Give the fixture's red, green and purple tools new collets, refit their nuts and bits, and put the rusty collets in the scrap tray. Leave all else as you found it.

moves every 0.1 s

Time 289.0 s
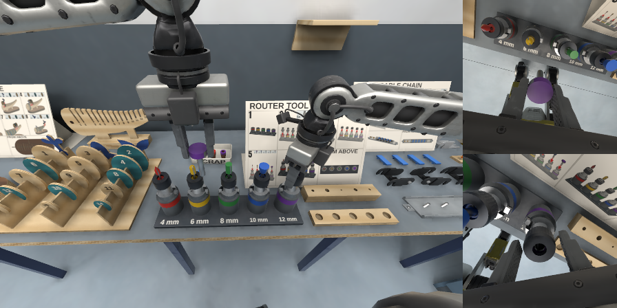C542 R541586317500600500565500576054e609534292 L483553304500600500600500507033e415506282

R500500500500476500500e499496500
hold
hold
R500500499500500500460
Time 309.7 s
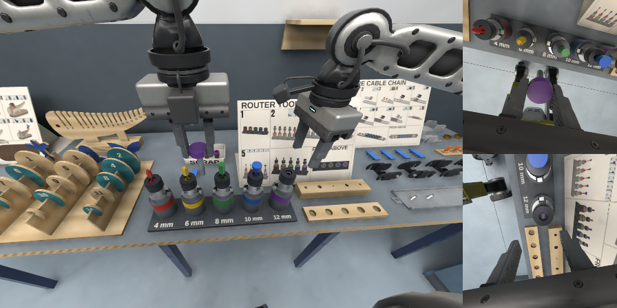C542 R541565317500600500481500598056e607525292 L483552304500600500600500507033e415506282

R502500500 B500500441
L501499500 B500500434
B500500431
R500500499 B500500433
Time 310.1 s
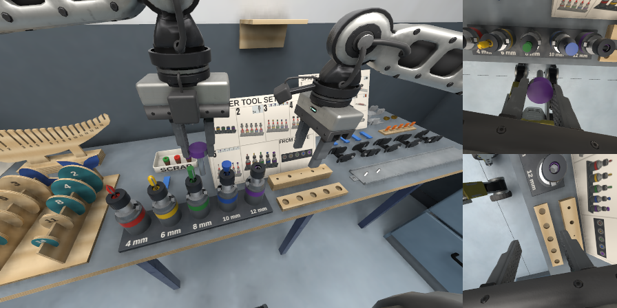C542 R541565317500600500481500598056e606525295 L483552304500600500600500507033e414506280

B500500440
L500500500 B500500452
B500500466
R499500501 L499500500 B500500483
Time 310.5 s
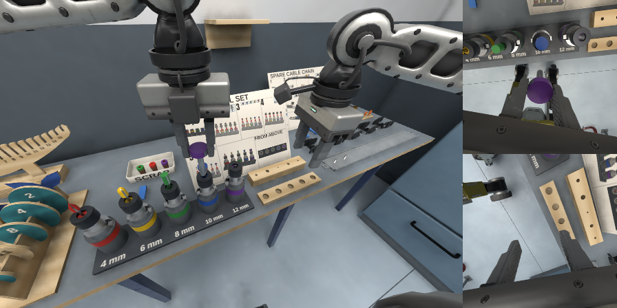C542 R541565317500600500481500598056e607525293 L484552304500600500600500507033e415506282

hold
R498500500
R499500500
hold
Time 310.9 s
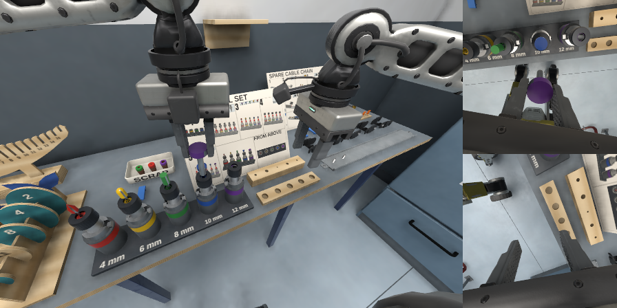C542 R541565317500600500481500598056e607525292 L483552304500600500600500507033e415506282

hold
hold
R505499512500500500506 L506502507
R511498525 L513505516
R516498537 L521509525
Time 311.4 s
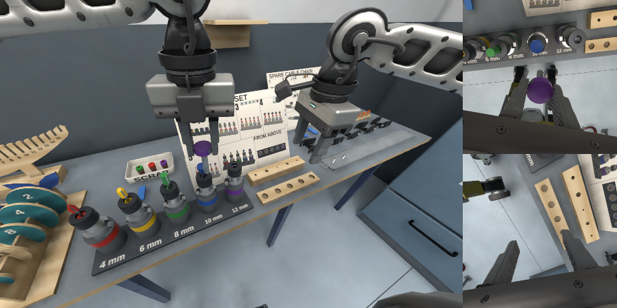C541 R543565322500600500481500598062e607525293 L486553308500600500600500507033e419506284

R519497544 L525511530
R520496547 L526512532
R520496546 L525511531
R516497538 L521509525
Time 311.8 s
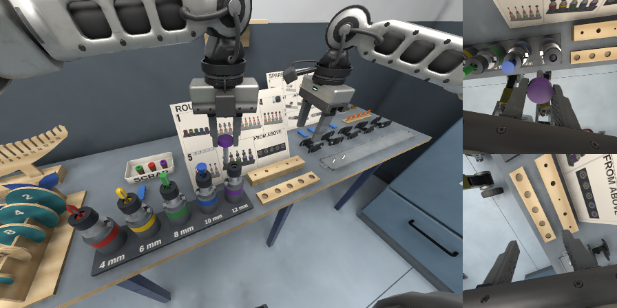C542 R551564341500600499481501598062e604526296 L497558320499600499600501507033e432510289

R512498528 L515506518
R506499515 L508503509
hold
hold
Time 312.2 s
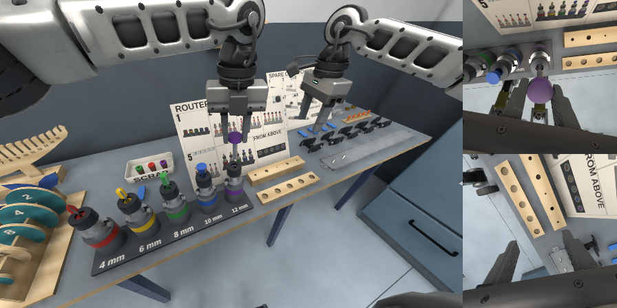C542 R555563349500600499481501598062e602525298 L501560325500600500600500507033e438512291

hold
L499509500
L499519501
L499521500
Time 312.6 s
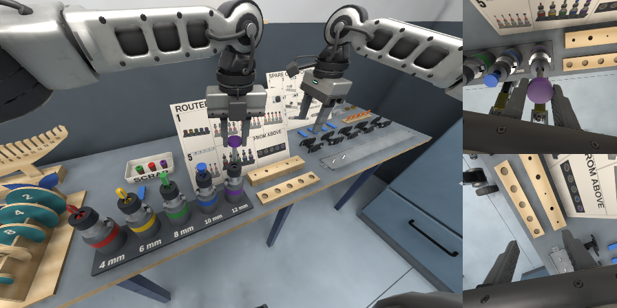C542 R555563349500600500481500598062e602525298 L500564325500600500600500507033e437514291

L500516500
L500512500
L500509500
L500505500
